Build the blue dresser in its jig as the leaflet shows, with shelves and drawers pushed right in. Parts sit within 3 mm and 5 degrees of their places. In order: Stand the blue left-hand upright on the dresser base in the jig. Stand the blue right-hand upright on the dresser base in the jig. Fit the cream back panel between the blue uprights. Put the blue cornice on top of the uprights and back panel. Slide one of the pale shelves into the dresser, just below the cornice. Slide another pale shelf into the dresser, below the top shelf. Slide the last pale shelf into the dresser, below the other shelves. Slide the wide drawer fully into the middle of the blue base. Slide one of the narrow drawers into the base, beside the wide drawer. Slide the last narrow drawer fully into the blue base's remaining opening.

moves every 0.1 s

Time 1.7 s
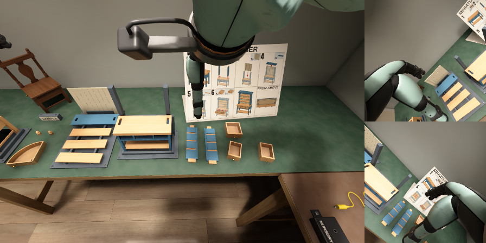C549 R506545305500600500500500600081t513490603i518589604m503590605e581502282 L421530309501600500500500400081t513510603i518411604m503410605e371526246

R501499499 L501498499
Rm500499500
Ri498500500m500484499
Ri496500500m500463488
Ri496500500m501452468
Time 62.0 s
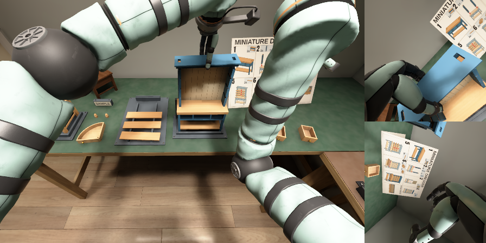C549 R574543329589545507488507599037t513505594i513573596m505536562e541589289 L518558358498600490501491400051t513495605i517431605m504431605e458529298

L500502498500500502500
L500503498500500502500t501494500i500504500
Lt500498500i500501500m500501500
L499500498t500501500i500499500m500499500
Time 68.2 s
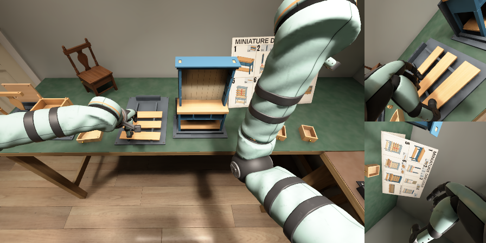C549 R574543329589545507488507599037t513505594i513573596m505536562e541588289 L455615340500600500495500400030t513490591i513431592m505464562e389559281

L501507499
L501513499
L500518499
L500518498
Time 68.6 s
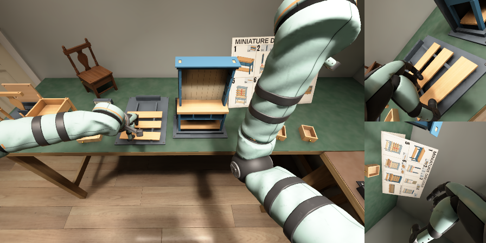C549 R574543329589545507488507599037t513505594i513573596m505536562e541588289 L455621340500600500495500400030t513490591i513431592m505464562e389563281

L500516498
L500511499
L500506499t500498500i500503500
L501501499t500495500i500505500
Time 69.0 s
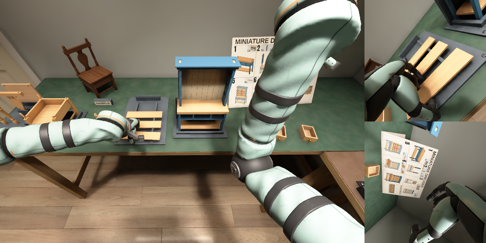C549 R574542329589545507488507599037t513505594i513573596m505536562e541588289 L455627340500600500495500400029t513490591i513432592m505464562e390566281

L502499499i501505500
Lt501495500i501505500
Li501505500
Li500505500
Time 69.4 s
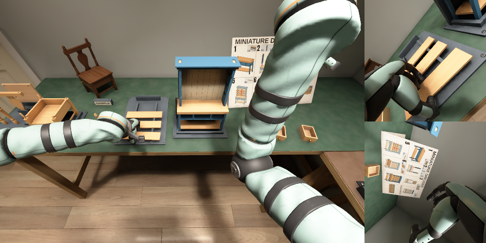C549 R574543329589545507488507599037t513505594i513573596m505536562e541588289 L455627340500600500495500400021t514484591i514438592m505464562e390567281

Lt500501500i500501500
Lt499499499i500503498
L501496499m500500498
L501494500t500496499i501505499e501494502
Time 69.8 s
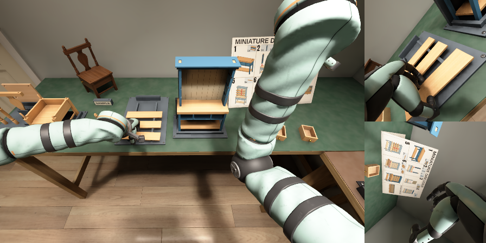C549 R574543329589545507488507599037t513505594i513573596m505536562e542588289 L456627340500600500495500400020t513484591i514440591m505464561e390567281

L501488500m501500497
L502482499t501495499i501506499
L507477499t501494498i501507498m500500497
L512474500t500493498i501508498
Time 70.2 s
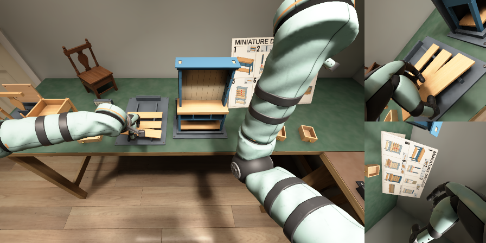C549 R574543329589545507488507599037t513505594i513573596m505536562e542589289 L457619340500600500495500400019t514484591i514440592m505464558e390562282

L512479500i501508497m500500498
L510486499
Lt500492497i501510496m500500498
L502497499
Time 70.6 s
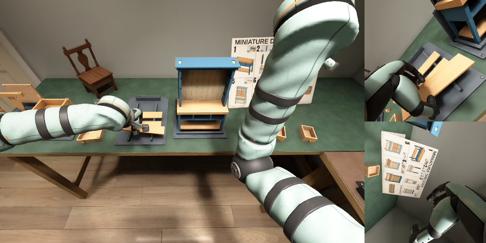C549 R574543329589545507488507599037t513505594i513573596m505536562e542589289 L461615340500600500495500400019t514484591i514440592m505464556e392560285

Lt500490497i502511496m500500498
hold
hold
Rt500499503i500502503m500500504 Lm500499498
Rt501495507i501508507m499503517
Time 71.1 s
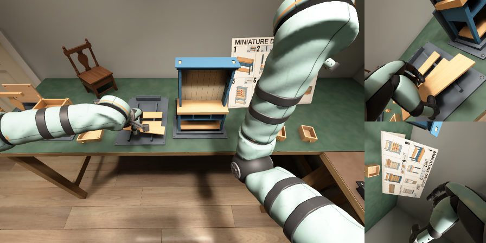C549 R574543329589545507488507599037t513505595i513574596m505536563e542589289 L461615340500600500495500400019t514484591i514440592m505464554e393560285

Rt501489509i503513509m498521536
Rt502487506i504512505m498541537 L500498499
Ri504505502m499550525
Rt499495500i503502500
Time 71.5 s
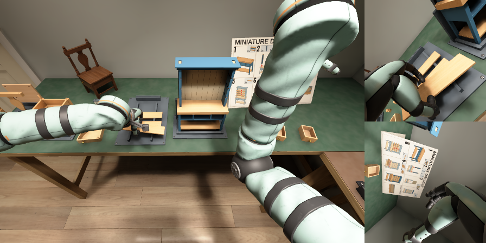C549 R574543329589545507488507599074t514492603i516587605m503570604e542589289 L461615340500600500495500400020t514484591i514440592m505463553e392560285

hold
Rt499498500m500507500
hold
Rt500499500 B500505500
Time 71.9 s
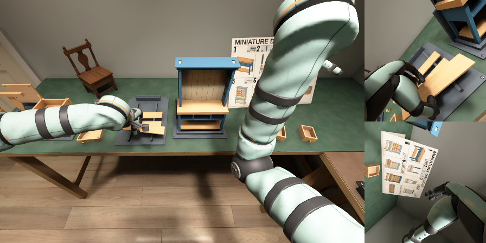C549 R574543329589545507488507599081t513489603i518588605m503589605e542589289 L461615340500600500495500400020t514484591i514440592m505463553e392560285

B500518500
B501532500
B501539500
B501536500
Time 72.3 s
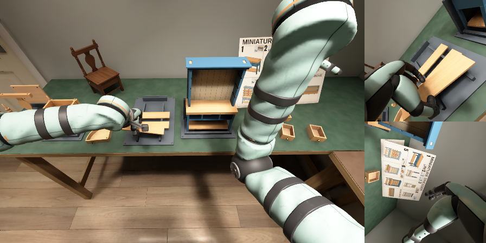C549 R573543329589545508488507599081t513489603i518588605m503590605e540589289 L460614340500600500495500400020t514484591i514440592m505463553e391560284

B501525500
hold
hold
hold
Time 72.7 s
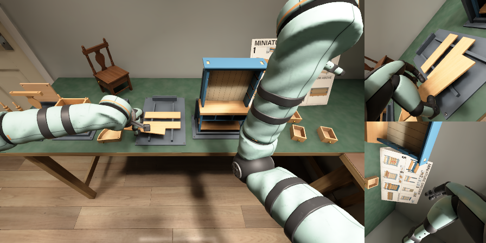C549 R576543329589545507488507599081t513489603i518588605m503590605e544589289 L462615340500600500495500400020t514484591i514440592m505463553e394560285

hold
L495500499500500499500
hold
hold
